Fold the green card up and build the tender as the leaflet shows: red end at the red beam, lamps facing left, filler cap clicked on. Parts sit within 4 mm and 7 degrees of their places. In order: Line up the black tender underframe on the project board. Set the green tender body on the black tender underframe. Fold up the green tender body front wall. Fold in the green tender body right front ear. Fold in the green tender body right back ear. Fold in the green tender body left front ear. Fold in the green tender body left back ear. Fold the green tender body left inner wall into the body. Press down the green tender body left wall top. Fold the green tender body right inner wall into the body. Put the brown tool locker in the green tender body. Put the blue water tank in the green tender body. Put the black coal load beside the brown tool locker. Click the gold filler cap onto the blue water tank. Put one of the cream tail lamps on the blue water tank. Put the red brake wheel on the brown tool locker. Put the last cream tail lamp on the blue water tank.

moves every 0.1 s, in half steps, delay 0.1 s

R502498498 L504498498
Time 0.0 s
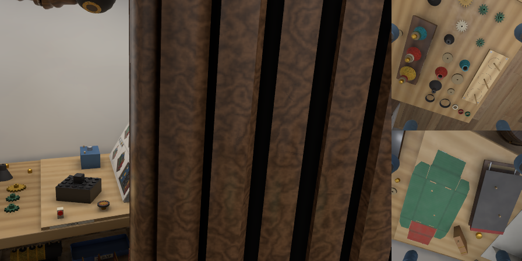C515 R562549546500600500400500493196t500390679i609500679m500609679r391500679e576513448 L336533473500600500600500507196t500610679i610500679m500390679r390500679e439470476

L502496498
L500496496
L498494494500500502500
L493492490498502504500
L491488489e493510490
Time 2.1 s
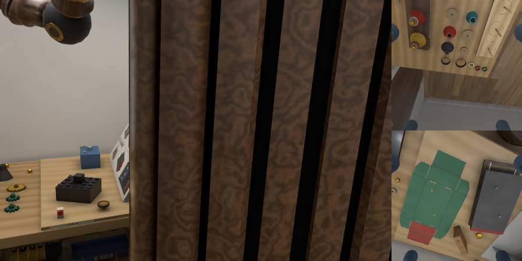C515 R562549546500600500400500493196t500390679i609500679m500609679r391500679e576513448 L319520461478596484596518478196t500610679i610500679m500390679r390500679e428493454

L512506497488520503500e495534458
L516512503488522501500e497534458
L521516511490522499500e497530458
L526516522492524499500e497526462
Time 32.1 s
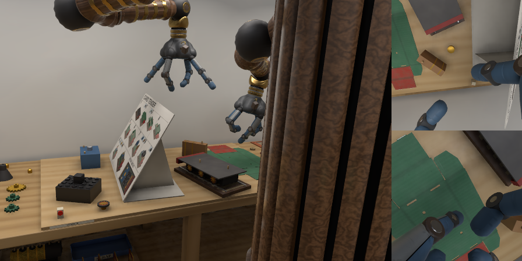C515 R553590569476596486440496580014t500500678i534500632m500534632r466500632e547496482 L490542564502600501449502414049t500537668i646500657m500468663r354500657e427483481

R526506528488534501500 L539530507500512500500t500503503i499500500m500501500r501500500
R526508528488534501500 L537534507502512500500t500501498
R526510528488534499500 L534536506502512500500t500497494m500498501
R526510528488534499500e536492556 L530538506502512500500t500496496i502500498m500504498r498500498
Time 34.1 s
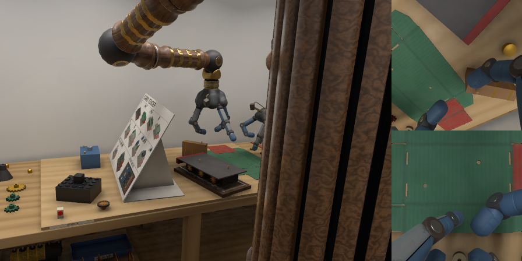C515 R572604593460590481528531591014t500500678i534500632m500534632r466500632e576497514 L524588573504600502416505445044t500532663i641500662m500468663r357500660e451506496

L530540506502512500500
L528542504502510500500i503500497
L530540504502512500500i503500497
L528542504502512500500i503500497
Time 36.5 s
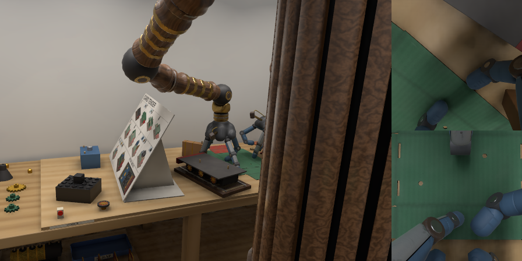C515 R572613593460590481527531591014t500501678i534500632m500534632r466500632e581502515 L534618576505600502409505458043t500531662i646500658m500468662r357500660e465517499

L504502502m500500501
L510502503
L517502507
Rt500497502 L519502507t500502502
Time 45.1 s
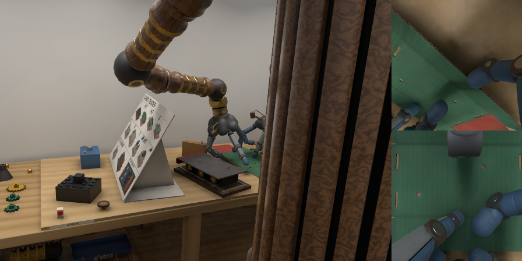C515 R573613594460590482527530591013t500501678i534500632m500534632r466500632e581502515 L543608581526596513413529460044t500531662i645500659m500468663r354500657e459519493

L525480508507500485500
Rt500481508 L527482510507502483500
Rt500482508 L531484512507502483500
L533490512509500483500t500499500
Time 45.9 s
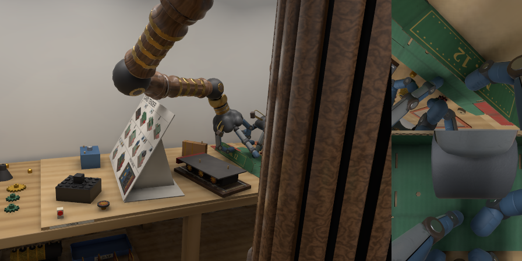C515 R573613594460590482527530591015t500500679i534500632m500534632r466500632e581501515 L554604586547586521422551465041t500529662i645500659m500468663r354500657e461527487

L521518507505500490500t500503501
L516518505
Rt500481508 L500500498498500504500t500503502
Rt500482508 L481478489497498510500t500503502
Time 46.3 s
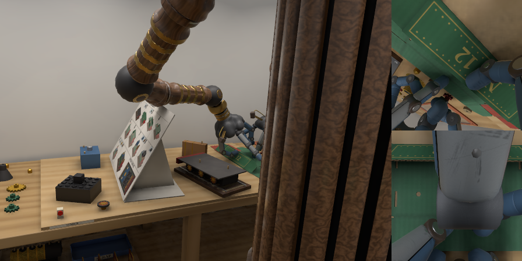C515 R573613594460590482527530591014t500500679i534500632m500534632r466500632e581502515 L558607588551583523425556466042t500530661i645500659m500468663r354500657e463529487

L467472484493498517500t500503502
L460476479489500521500t500498501m500503500
Rt500481508 L458486479488504525500t500499500m500505500
Rt500482508 L458498479490506525500m500505500e492458531
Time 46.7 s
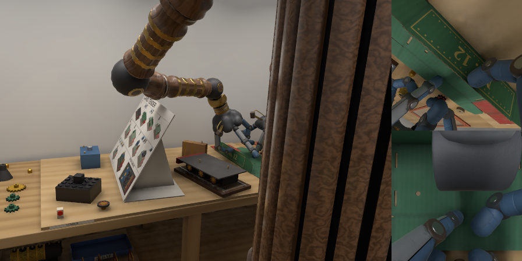C515 R572613594460590482527530591015t500499679i534500632m500534632r466500632e581502515 L548602583538591518417542463041t500531664i645500659m500471663r354500657e458522490

L463506481492510527500m500505500
Rt500482507 L467510482492512525500t500499500m500502500
Rt500483507 L479506489495508516500t500495498i500500499m500504498r502500502
Rt500485507 Lt500497500i501500499m500502500r501500500
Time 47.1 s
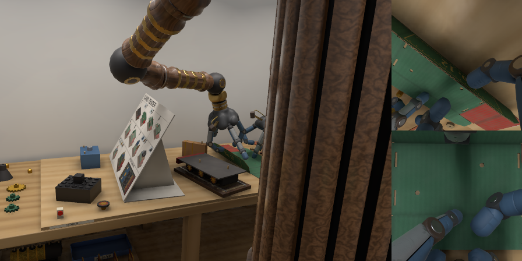C515 R572613594460590482527530591017t500498680i534500632m500534632r466500632e581501515 L541604580524596511410527467037t500531663i645500659m500474663r354500657e457516494

Lt500495500m500502500
Rt500486506 Lt500496501m500501501r499500499
Rt500486506 Lt500498500
Rt500487506 Lt500497497i501500499m500507496r502500502
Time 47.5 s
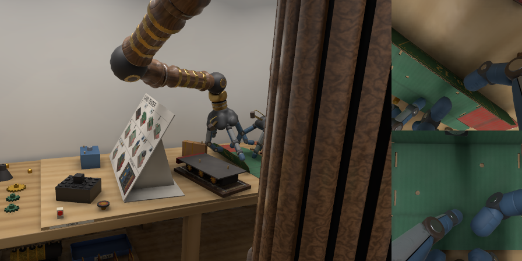C515 R572613594460590482527531591016t500498679i534500632m500534632r466500632e581501515 L541604580523597511409526467029t500525663i643500660m500477663r354500657e457516494

Lt500499500i503500497m500501500r500500501
Rt500487506 Lt500497498i501500499m500504497r502500502
Lt500495498i498500502m500506497r507500506
Rt500486506 Lt500500501i504500496m500497502r499500499
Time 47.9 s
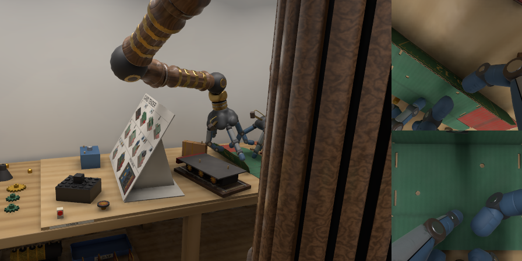C515 R572613594460590482527531591016t500499679i534500632m500534632r466500632e581501515 L541604580523597511409525467023t500523661i642500661m500480661r355500658e457516494

Rt500487506 Lt500501502m500496503
Li505500496
Rt500488505 L504506498i505500496
Rt500486506 L508516497498500498500
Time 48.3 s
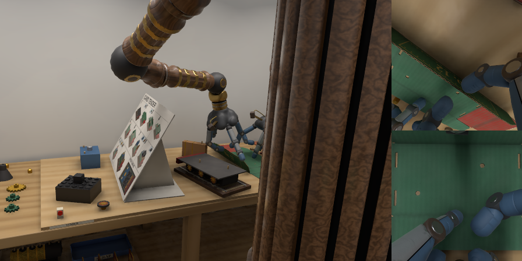C515 R572613594460590482527531591015t500499679i534500632m500534632r466500632e581501515 L541604580523597511409525467025t500522663i644500660m500478663r354500658e458516494

Rt500487506 L510522497i501500499
Rt500488506 L510520501i501500499
Rt500488505 L506514502
Rt500488505
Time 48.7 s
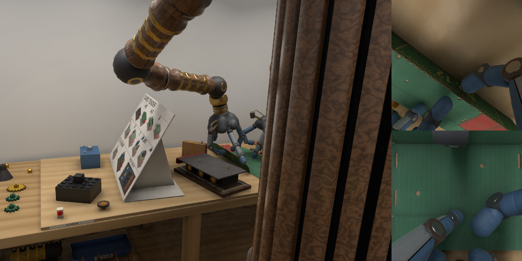C515 R572613594460590482527531591015t500499679i534500632m500534632r466500632e581501515 L542609580524597510409526467025t500522663i645500659m500478663r354500657e460518495

hold
Lt500497500m500503500
Lt500495500m500505500
Rt500489505 Lt500495500m500505500
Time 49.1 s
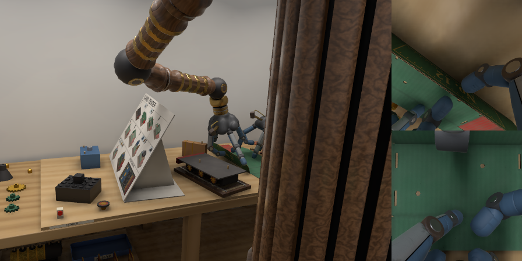C515 R572613593460590482527531591016t500499679i534500632m500534632r466500632e581501515 L542609580524597510409526467021t500520663i645500659m500480663r354500657e460518495

Lt500495500m500505500
Rt500490505 Lt500495500m500505500
Lt500495500m500505500
Rt500491505 Lt500495500m500506500
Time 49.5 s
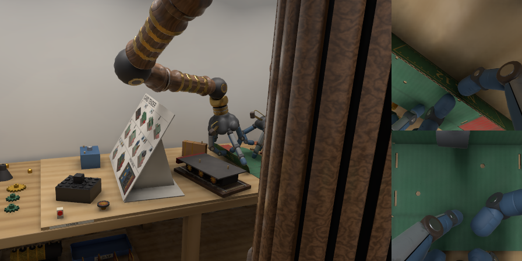C515 R572613593460590482527531591015t500499679i534500632m500534632r466500632e581501515 L542609580524597510409526467008t500514663i645500659m500486663r354500657e460518495

Lt500495500m500506500
Lt500495500m500506499
Rt500488505 Lt500500499m500501499
Rt500491504 Lt500498497i500500499m500505495r502500502
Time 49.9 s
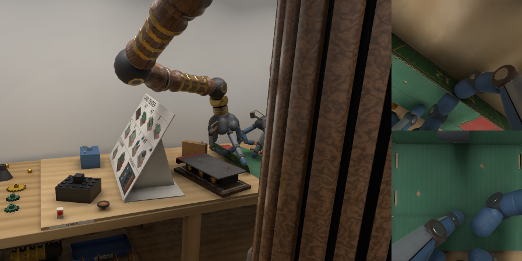C515 R572613593460590482527531591015t500500679i534500632m500534632r466500632e581501515 L542609580524597510409526467000t500509663i645500659m500490664r354500657e460518495

Rt500488505 Lt500495494i496500503m500510491r507500506
Rt500490504 Lt500491493i493500506m500513489r508500506
Lt500492494i493500506r508500506
Li494500504r508500506
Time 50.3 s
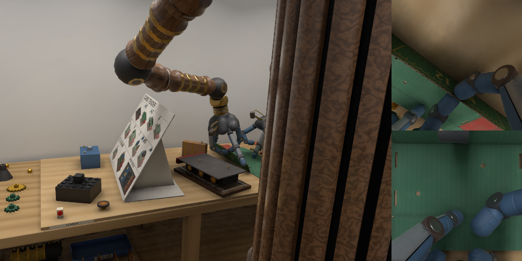C515 R572613593460590482527531591016t500499679i534500632m500534632r466500632e581502515 L542609580524597510409526467000t500509661i637500666m500491662r361500663e460518495

Rt500489506 Li495500504m500513490r508500505
Li495500503r508500505
Rt500490506 Li494500504r508500505
R501506490t500492504 Lr508500505
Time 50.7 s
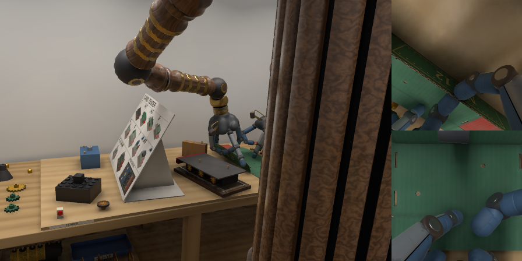C515 R572613593460590482527531591015t500499679i534500632m500534632r466500632e581501515 L542609580524596510409526467000t500509661i630500670m500491662r371500669e460518495

R501486490 Li495500503r508500504
R507462489500500498500t500492504 L502484498r508500504
R517440489502500494500t500503499 L502462496r507500504
R537436479505500490500t500508496e457466483 L502444496i497500501e489474513
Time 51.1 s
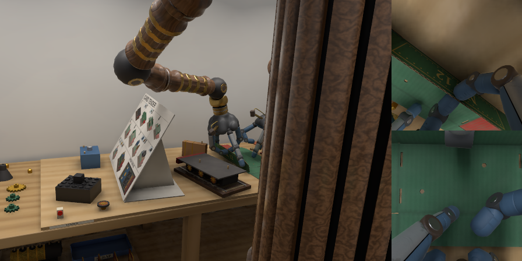C515 R573608592461590482528530591024t500490684i534500632m500534632r466500632e575498512 L542607580524597510409526467000t500508661i625500673m500492662r379500674e459517494

R556440470507500485500 L502432496i497500501r505500503
R568442467507500483500t500505497 L502424498500500502500i497500502
R574442467507500481500 L502422496i495500502
R574442467509498479500e466488470 L499416492496498502500e487460517
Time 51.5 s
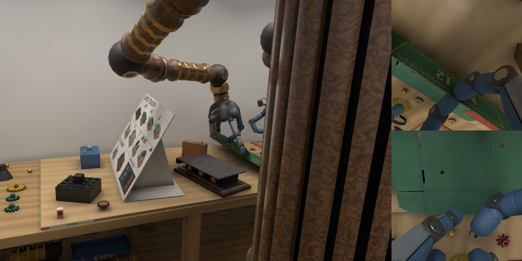C515 R585595586471595488531522593015t500499679i534500632m500534632r466500632e563493505 L542592580523597511409525467000t500508661i622500674m500492662r384500677e454510496

R574444465507498479500e468490472 L497412484494496504500i498500501e487452519
R574444465507500479500e474494474 L494404478494494506500i497500501e487450519
R574444465507500479500 L492400474495494508500e487448519
R572444465507500479500 L490398473493494511500e489444521
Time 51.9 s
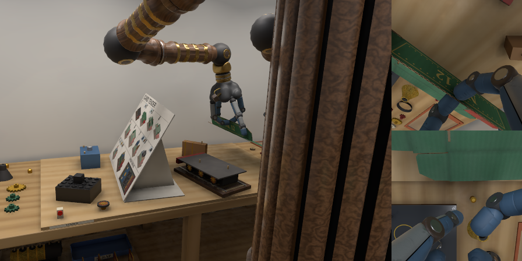C515 R602583579485599494533511594015t500500679i534500632m500534632r466500632e555490497 L540572576519598508410521463000t500508661i618500676m500492662r384500677e450499499

R568448467507500481500 L490400471491494511500e491442521
R558456474507500483500 L490406467493494509500e491448515
R545468479503500488500 L485418459493494509500e489452509
R529480486501500492500 L478434449491494511500
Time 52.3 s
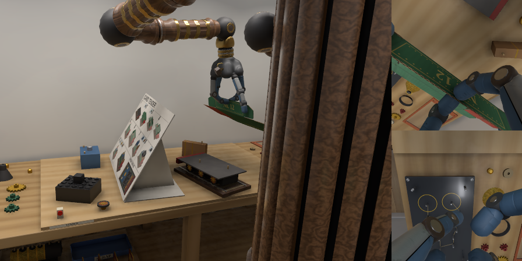C515 R615572573497600500534501594015t500500679i534500632m500534632r466500632e552491492 L537551569512599505410513458000t500508661i616501677m500492662r384500677e447487502

R514492493 L473450438491492511500
L467466426493492511500
L462482415493494511500e464488469
L459494409491494511500e463492465
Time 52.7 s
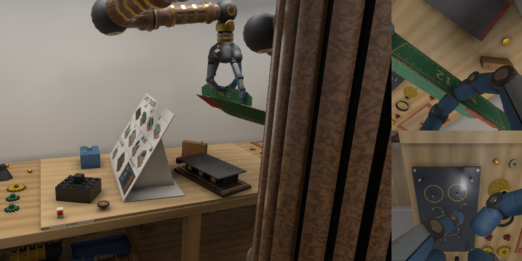C515 R618570572499600500534500594015t500500679i534500632m500534632r466500632e551491492 L530541555504600501412504452000t500508661i616501677m500492662r384500677e440483497

L459502407491492511500e461488461
L461514409493492511500e459464463
L462526413493494511500e461468463
L466540422493494509500e473500464
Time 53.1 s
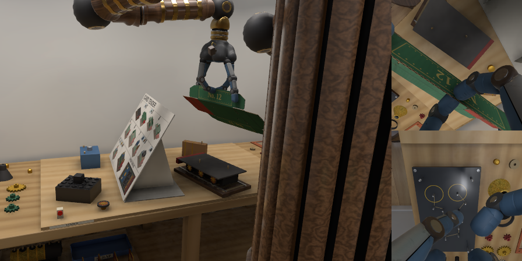C515 R617570572500600500534500594015t500500679i534500632m500534632r466500632e551491492 L519544533495600496415494447000t500508661i616501677m500492662r384500677e430477488

L473556436493494509500e482520469
L480562451493494509500e490528479
L488560467e499532484
L494556478498498504500e499530488
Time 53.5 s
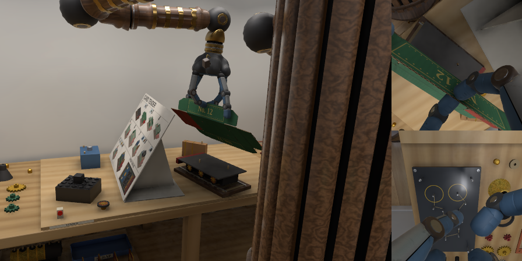C515 R617570572500600500534500594015t500500679i534500632m500534632r466500632e552491492 L514557522491599491418488444000t500508661i616501677m500492662r384500677e428483482

L497552486e501528490
L499548492e506526494
L500546496e506522496
L502546496
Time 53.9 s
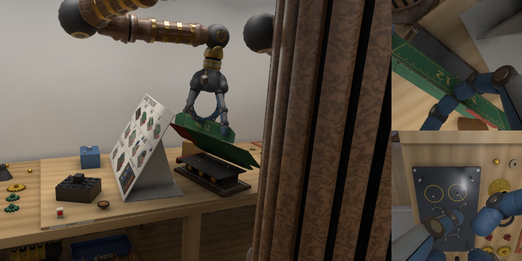C515 R617570572500600500534500594015t500500679i534500632m500534632r466500632e552491492 L513568521489599491418486444000t500508661i616501677m500492662r384500677e428488480

L504546498500500500500
L504546498
L502546498
L502544498
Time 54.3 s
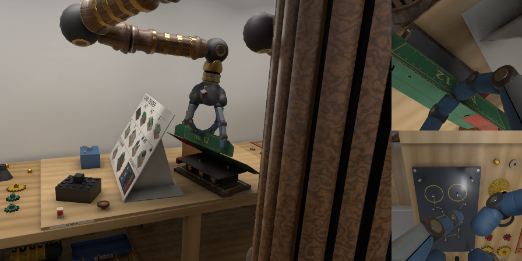C515 R617570572500600500534500594015t500500679i534500632m500534632r466500632e551491492 L513578520489599491418486444000t500508661i616501677m500492662r384500677e430494479

L502544498
L502544498
L502542498
L502528498
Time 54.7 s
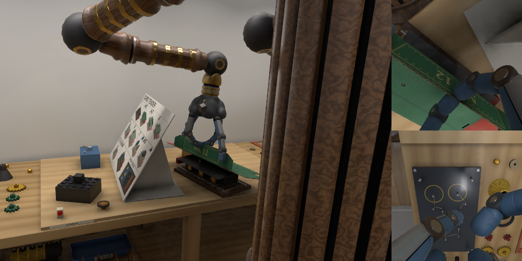C515 R617570572500600500534500594015t500500679i534500632m500534632r466500632e551491492 L513588520490599491418486444000t500508661i616501677m500492662r384500677e431499478

hold
hold
hold
hold
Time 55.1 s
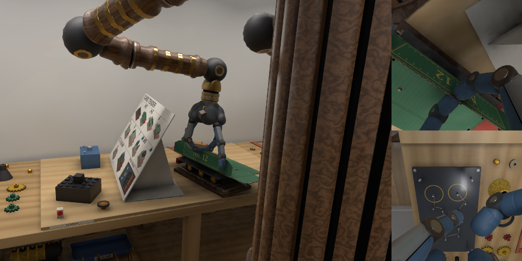C515 R617571572500600500534500594015t500500679i534500632m500534632r466500632e551491492 L513591520490599491418486444000t500508661i616501677m500492662r384500677e431500477

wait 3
L502500498
L504502498
L504506498
L502510498
L502514498e504500506
